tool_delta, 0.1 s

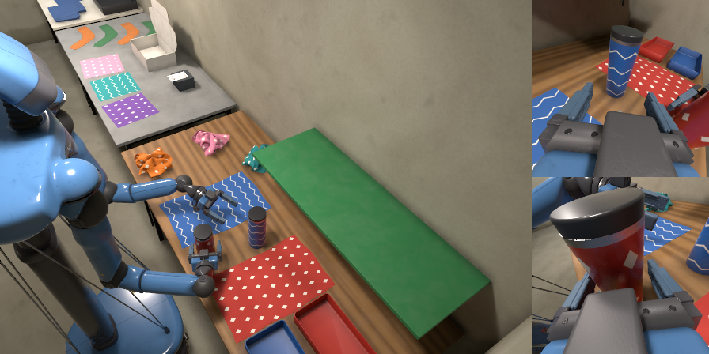R -212 1251 835, -11 31 94, 99 0 12, 94. L -130 1211 974, 85 31 -42, -44 0 -90, 94. Base. Camera 1348, 1 72 70, 100 -2 0

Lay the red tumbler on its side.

R500500500500500500494 L500500500 B500500500
